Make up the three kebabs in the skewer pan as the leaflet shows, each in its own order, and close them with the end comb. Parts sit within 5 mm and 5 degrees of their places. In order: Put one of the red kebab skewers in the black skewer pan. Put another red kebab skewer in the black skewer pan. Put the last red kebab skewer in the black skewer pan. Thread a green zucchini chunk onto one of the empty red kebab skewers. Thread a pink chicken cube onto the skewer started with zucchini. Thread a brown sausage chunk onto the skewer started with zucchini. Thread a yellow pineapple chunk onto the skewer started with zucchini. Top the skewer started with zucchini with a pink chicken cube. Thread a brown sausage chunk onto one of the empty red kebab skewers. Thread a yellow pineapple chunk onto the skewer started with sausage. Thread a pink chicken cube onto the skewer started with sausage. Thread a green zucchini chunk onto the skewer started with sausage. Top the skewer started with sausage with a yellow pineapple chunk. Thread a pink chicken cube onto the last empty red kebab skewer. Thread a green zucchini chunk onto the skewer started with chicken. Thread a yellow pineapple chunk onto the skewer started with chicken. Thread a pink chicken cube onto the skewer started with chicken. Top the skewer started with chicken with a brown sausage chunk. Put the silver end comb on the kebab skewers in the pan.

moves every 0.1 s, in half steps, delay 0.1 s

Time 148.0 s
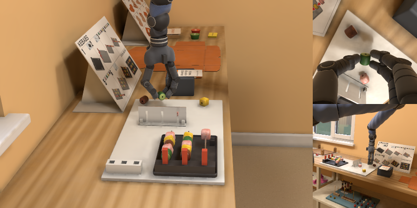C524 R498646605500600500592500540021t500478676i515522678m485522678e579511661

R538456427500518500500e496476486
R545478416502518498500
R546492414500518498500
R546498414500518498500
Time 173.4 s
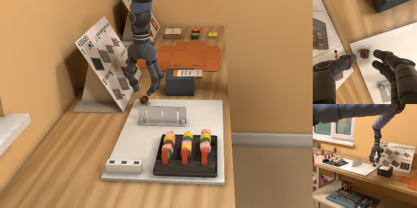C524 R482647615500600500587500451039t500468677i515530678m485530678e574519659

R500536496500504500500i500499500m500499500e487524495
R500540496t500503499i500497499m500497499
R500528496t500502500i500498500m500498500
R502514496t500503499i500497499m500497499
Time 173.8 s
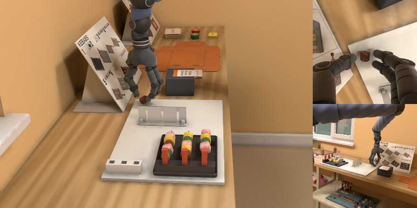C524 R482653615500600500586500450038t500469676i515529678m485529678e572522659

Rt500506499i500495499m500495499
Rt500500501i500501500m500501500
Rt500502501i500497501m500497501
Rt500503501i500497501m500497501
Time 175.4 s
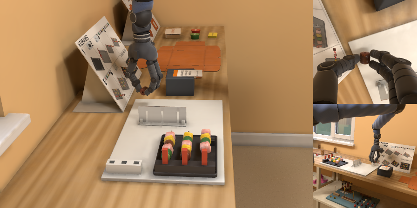C524 R483644613499600500588501452021t500477676i515521678m485521678e574518659

R548456430502488500500e505466491
R553478419500490500500e501484494
R557492415498490498500e497492494
R559498415500490498500e491500493
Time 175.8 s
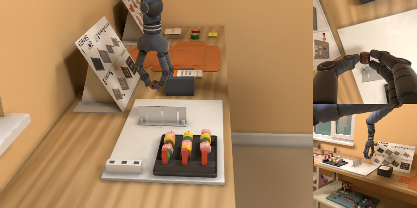C524 R493635598499600501591501459021t500477676i515521678m485521678e576510658

R559498415500490498500e487504489
R559500415498488498500e486502487
R559498415498488498500e484500484
R559496415500490498500e480500480
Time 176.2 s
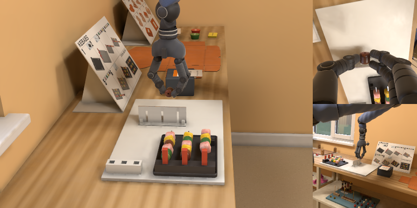C524 R506636580499600500595501467021t500477676i515521678m485521678e574508656

R559498415500490498500e477500476
R559500415500490498500e475500475
R559500415500490498500e473502473
R557504415498488498500e470502467
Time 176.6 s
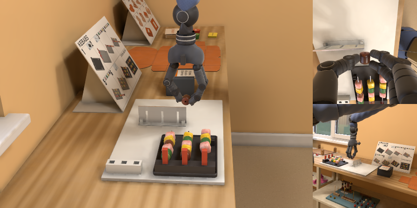C524 R519636562500600501597501475021t500477676i515521678m485521678e569507650

R555514417498488500500e466512464
R544534426500490500500
R533552438500492498500
R515554460500494498500
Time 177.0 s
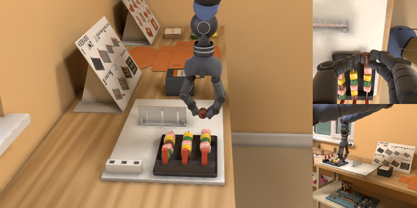C524 R530641546499600501598501483021t500477676i515521678m485521678e560509640

R507544477498494500500
R503522490
hold
hold
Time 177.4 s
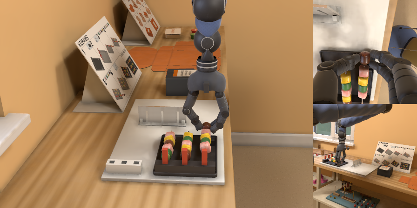C524 R531649542500600500599500486021t500477676i515521678m485521678e555517636

hold
R500498496
R499500492500504500500
R499500490500506500500
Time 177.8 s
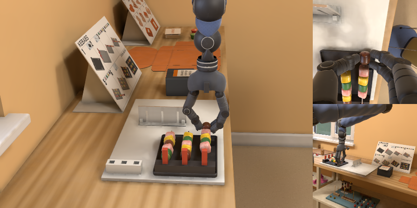C524 R531649541500600500599500486021t500477676i515521678m485521678e555517636

R499498488502506500500
R498498486
R498498484500500500500
R500498486
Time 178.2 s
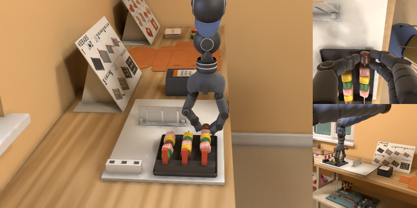C524 R531649539500600500598500482021t500477676i515521678m485521678e553517634

R500498486
R500498486e495496491
R498496486
R498496486
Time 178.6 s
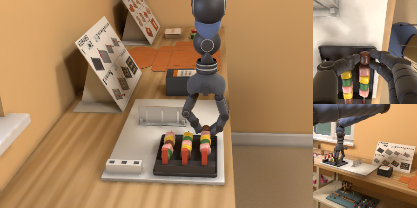C524 R530649537500600500598500482021t500477676i515521678m485521678e552517632

R500498486
R500498486
R498498486
R498498486
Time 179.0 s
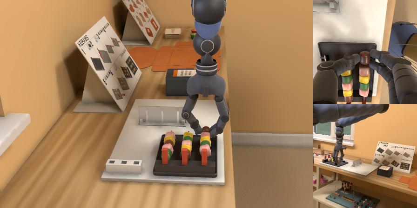C524 R530649534500600500598500483021t500477676i515521678m485521678e550517630

R500498486
R500498486
R499498490
R499498494
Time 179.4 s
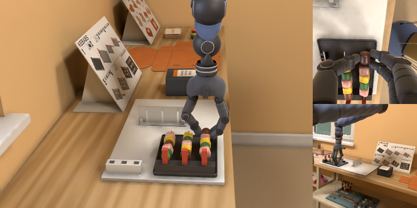C524 R530649532500600500598500483021t500477676i515521678m485521678e549517627

hold
hold
Rt500510497i500493498m500492498
Rt500503499i500497499m500497499
Rt500499500i500501500m500501500
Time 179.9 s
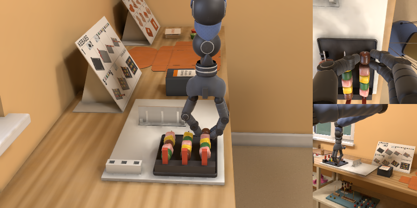C524 R530649531500600500598500483022t500477676i515521678m485522678e549517627

Rt500498500i500502500m500502500
Rt500497500i500503500m500503500
Rt500497500i500503500m500503500
hold
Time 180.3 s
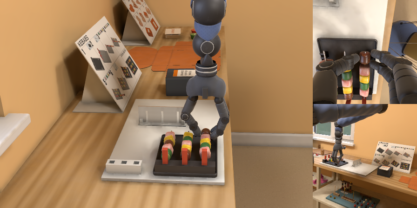C524 R530649531500600500598500483027t500475676i515524678m485524678e549517627

Ri500502500m500502500
R502498500t500499500
R503494510
R507492523500498500500t500504500i500496500m500495500
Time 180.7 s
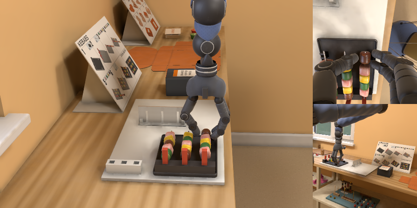C524 R530649532500600500598500482031t500472677i515526678m485526678e549517627

R511490529500496500500t500502499i500498499m500497499
R515490526t500507498i500495499m500494498
R517494508500498500500t500501500i500499500m500499500
R517498490502498500500t500505499i500496499m500496499
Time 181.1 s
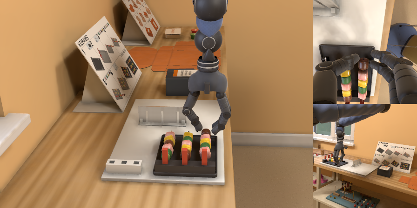C524 R532648538500600500599500484025t500475676i515524677m485523677e553516633

R512498479502498500500t500500501i500499501m500500501
R503498477t500502500i500498500m500498500
R498498480t500499501i500500501m500501501
R498498482t500503499i500498499m500498499
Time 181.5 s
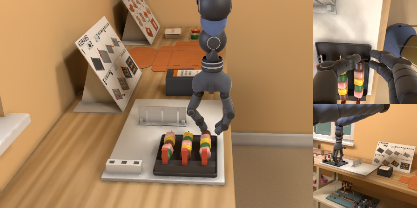C524 R534648535500600500599500485021t500478676i515521678m485521678e551516631

R500498482t500499501i500500501m500501500
R500498482e495496491
Ri500501501
R499498494t500498501
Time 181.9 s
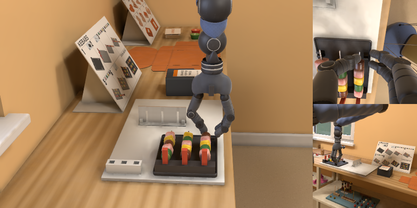C524 R533648531500600500599500485020t500478676i515521678m485521677e550516627

Rt500499500
hold
hold
R502474498500496500500
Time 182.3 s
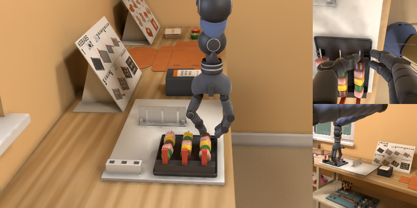C524 R533648531500600500599500485022t500477677i515521678m485521678e549515627

R498452502500490500500t500501500i500499500
R480450518500470500500t500504499i500497499m500499500
R458462539500448498500t500502500i500498500m500498501
R446478553502440498500t500503499i500497499m500499500e528472529
